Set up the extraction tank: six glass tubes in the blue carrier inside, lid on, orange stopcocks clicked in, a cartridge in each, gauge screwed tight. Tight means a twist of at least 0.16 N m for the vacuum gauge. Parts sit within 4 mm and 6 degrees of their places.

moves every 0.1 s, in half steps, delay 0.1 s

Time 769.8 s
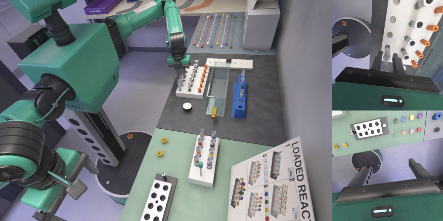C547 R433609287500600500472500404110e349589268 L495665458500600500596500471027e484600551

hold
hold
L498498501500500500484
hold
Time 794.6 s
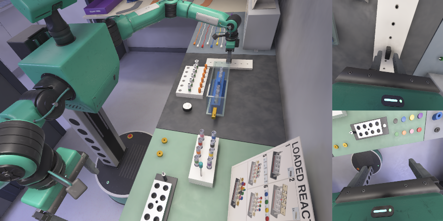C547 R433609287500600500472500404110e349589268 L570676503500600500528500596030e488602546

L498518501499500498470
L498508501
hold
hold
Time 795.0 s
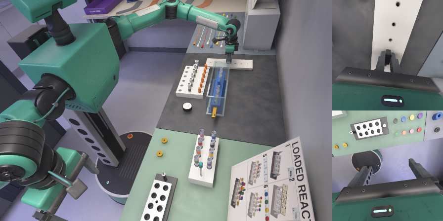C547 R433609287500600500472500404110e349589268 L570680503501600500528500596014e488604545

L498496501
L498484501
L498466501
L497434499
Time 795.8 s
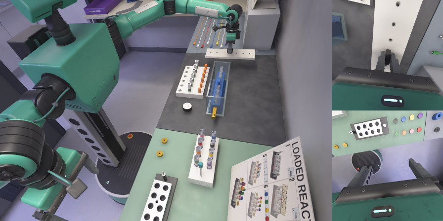C547 R433609287500600500472500404110e349589268 L570660502501600500529500596014e487598547

L476422449500538500500e507468488
L469448427500550500500e511476483
L464470416500556500500e516486477
L463486414500558500500
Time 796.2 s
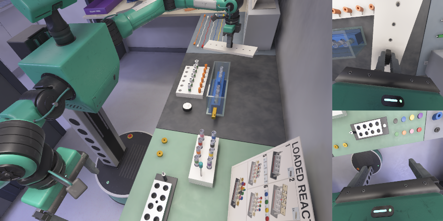C547 R433609287500600500472500404110e349589268 L564646490501600500558499582014e488592546

L464490416500560500500
L465490418498562501500
L466490419498562501500
L464490421500560500500
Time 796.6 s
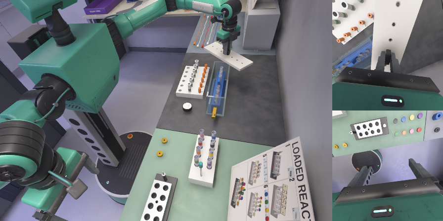C547 R433609287500600500472500404110e349589268 L557644471501600500589500546014e491591540

L462490417500560500500
L463492414500560500500e527490451
L463492412500558500500e526490449
L462492413500552500500e527494444
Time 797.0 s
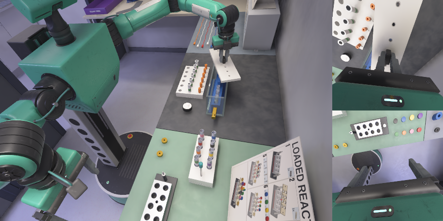C547 R433609287500600500472500404110e349589268 L549643452501600500600499500014e496590532

L464496421500544500500e524500449
L474502443498528501500e517500460
L484508468498512501500
L492504488
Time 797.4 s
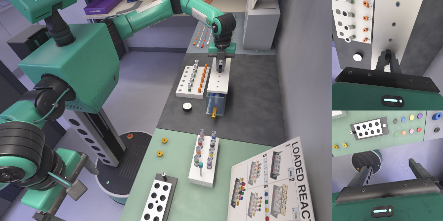C547 R433609287500600500472501404110e349589268 L542643436500600500596500472014e501589521

L497500499
hold
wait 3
L498496504
L499496506
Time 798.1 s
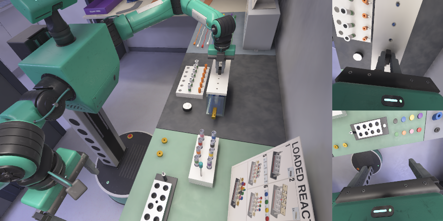C547 R433609287500600500472501404110e349589268 L542644435500600500596500472014e502589520

hold
hold
hold
L497504502499502498500
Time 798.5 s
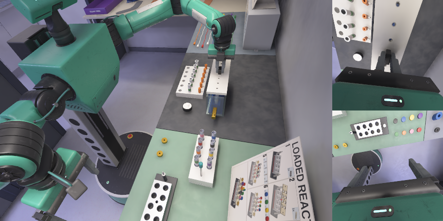C547 R433609287500600500472501404110e349589268 L542644435500600500596500472014e502589520

L497510502
L498512504
L499510503
L498508501
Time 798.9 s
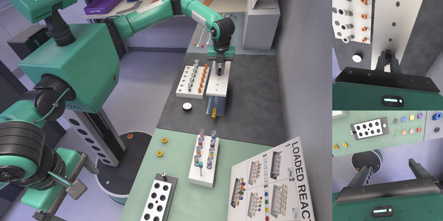C547 R433609287500600500472501404110e349589268 L542647435501600499596499471014e501590521

L498506501
L497502502
hold
hold
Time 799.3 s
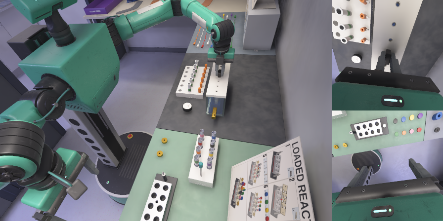C547 R433609287500600500472501404110e349589268 L542649435501600499596499471014e502591521

hold
L499500503500500500517
hold
hold
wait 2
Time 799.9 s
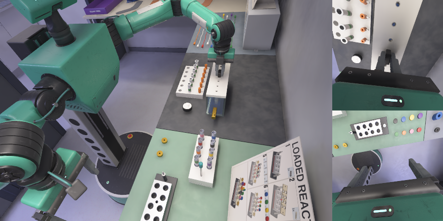C547 R433609287500600500472501404110e349589268 L542649435500600499596500471014e502591521

hold
hold
hold
L497488502
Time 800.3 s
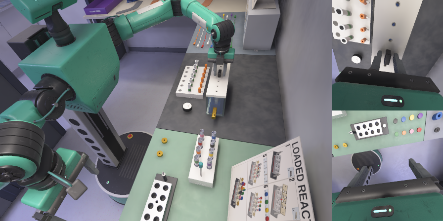C547 R433609287500600500472501404110e349589268 L542649435501600499596499471031e502591521

L497472502
L498452511500506500500
L496434527500518500500
L491442549500532500495
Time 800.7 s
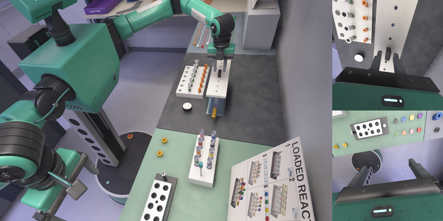C547 R433609287500600500472501404110e349589268 L542641437500600500595499468031e501589521

L486474574500548500500
L485504586500560500500
L485520586500564500500e463512567
L485526579500566500500
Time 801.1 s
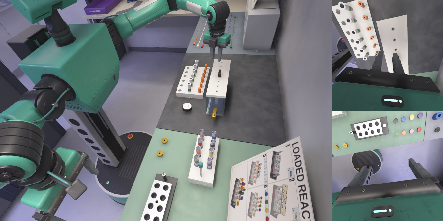C547 R433609287500600500472501404110e349589268 L539637453501600499575499434026e495588533

L486524576500566500500
L487526575501566502500
L487526575503568501500
L485528579502568499500
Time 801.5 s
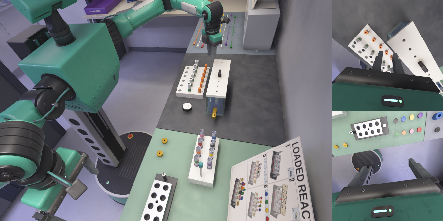C547 R433609287500600500472501404110e349589268 L537643470500600499533499406026e486592547

L485532582500566500500
L486546576500562500500
L488564565500556500500
L492568546500540500500e474514522
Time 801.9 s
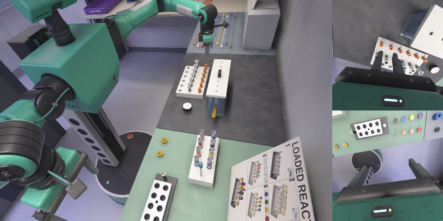C547 R433609287500600500472501404110e349589268 L534655488501600499479499402026e473599561

L495554522502518499500
L497530507502504499500
hold
L498500501500500500500
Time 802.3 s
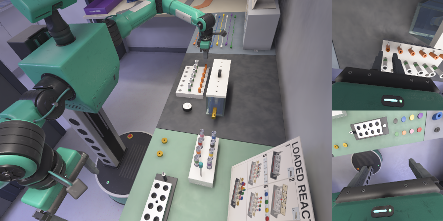C547 R433609287500600500472500404110e349589268 L533663491501600500471500404026e472600562

hold
L498498501
L498506501
L499518498
L499532498
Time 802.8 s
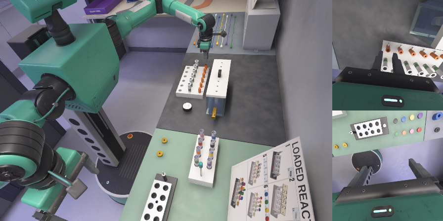C547 R433609287500600500472500404110e349589268 L533664491501600500471500404026e472600562

L498542501
L498540501
L498530501
L498516501500500500474
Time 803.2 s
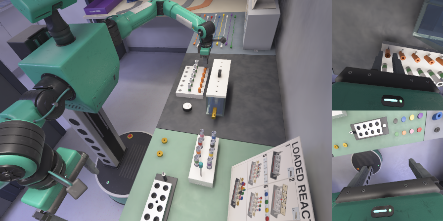C547 R433609287500600500472500404110e349589268 L533674491500600500471500404026e473603561

hold
hold
hold
L498490501
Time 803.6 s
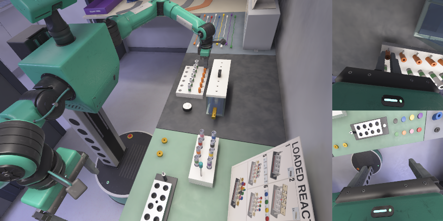C547 R433609287500600500472500404110e349589268 L533674491500600500471500404014e473603561

L498474501
L499454498500494500500
L501436494500482500500
L504434492500466500500
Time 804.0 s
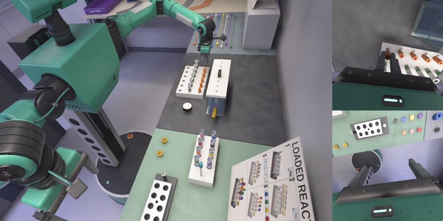C547 R433609287500600500472500404110e349589268 L533667491500600500475500403014e473602561

L505446489500448500500e509480492
L507458488500438500500
L506466487500436500500
L507470486500434500500
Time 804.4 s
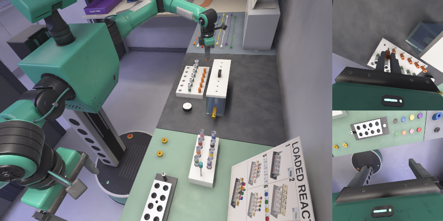C547 R433609287500600500472500404110e349589268 L535655488500600500521500402014e475598560

L507472486500434500500
L506474484500436500500
L508478483499436498500
L508480483499434498500e514490486
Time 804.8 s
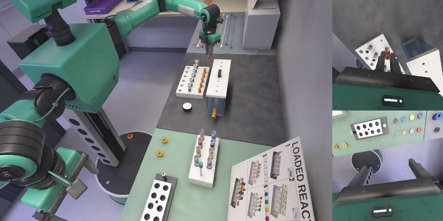C547 R433609287500600500472500404110e349589268 L537650484500600500561500421014e477597557

L508480483500434500500e514486486
L510480482500436500500e518490481
L510482482500436500500e517492482
L508482483500436500500
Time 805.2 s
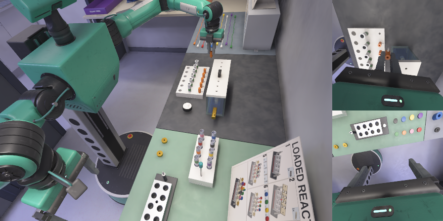C547 R433609287500600500472500404110e349589268 L540646479500600500594500466014e481594553

L508482483500436500500
L510482482499434498500
L510482482499434498500
L510482482500436500500
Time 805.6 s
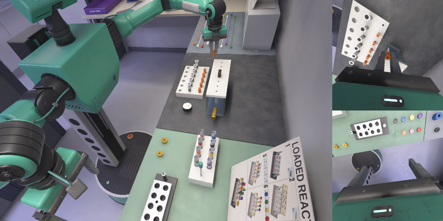C547 R433609287500600500472500404110e349589268 L542643476501600500599499510014e484593550

L511482481500436500500e518484476
L510480479500434500500
L510478479500434500500
L512480478500436500500
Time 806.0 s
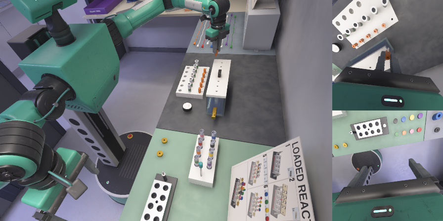C547 R433609287500600500472500404110e349589268 L544639471500600500582500557014e487590546

L512482475499436498500
L514486474499436498500
L516496470500438500500
L514510474500452500500
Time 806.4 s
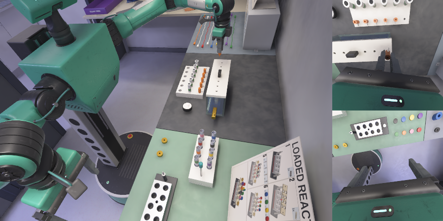C547 R433609287500600500472500404110e349589268 L548636465501600500545500589014e491588541

L506522484500476500500
L502522496499492498500
L498510501499498498500
hold
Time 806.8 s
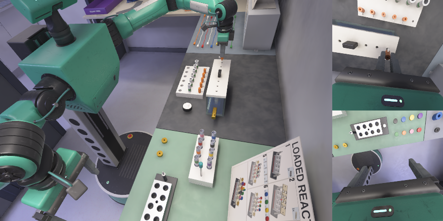C547 R433609287500600500472500404110e349589268 L549640462501600500529500596014e493590537

L498498501500500500500
hold
L500502500
L501508502e502496496
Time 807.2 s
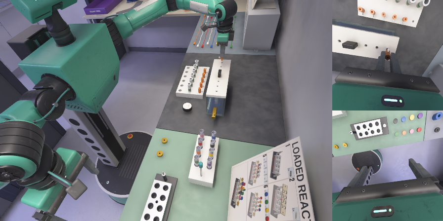C547 R433609287500600500472501404110e349589268 L549640462501600500529500596014e493590537

L499514503
L498516501
L498516501
L498514501
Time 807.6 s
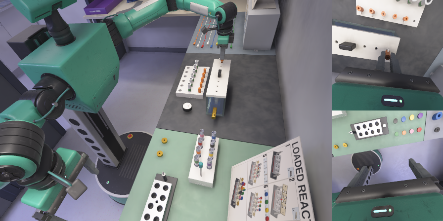C547 R433609287500600500472501404110e349589268 L550643462501600500529500596014e493590537

L498514501
L498512501
L498508501
hold
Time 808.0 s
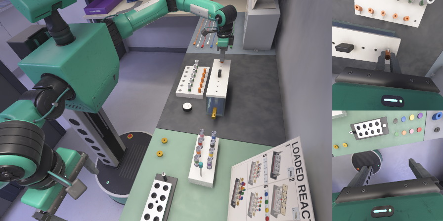C547 R433609287500600500472501404110e349589268 L550646462501600500529500596014e493591537

hold
L498502501
L498498501500500500500
L498496501
hold
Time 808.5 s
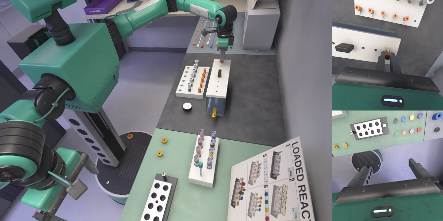C547 R433609287500600500472500404110e349589268 L550646462500600500529500596014e494591537

hold
L497496502500500500514
L498496501500500500506
hold
hold
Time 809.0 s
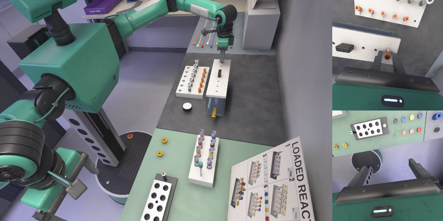C547 R433609287500600500472500404110e349589268 L550645462500600500529500596024e494591537

hold
hold
L497482502
L496466505500504500500
L493454507500520500500
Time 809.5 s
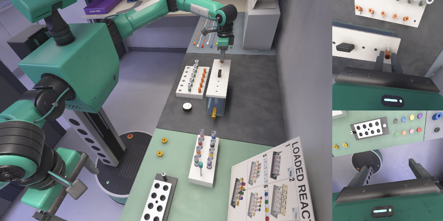C547 R433609287500600500472500404110e349589268 L550644462500600500529500596020e493590537

L487452513500538500500
L482466517500552500500
L478484522500560500506
L478498522500564500500
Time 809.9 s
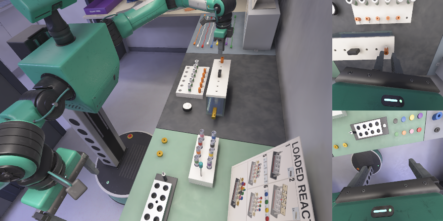C547 R433609287500600500472501404110e349589268 L547635464501600500558499581020e491588540

L480508520500564500500e488504518
L482512519500564500500e488504518
L482512517500564500500e492508513
L484512515500564500500e492510513
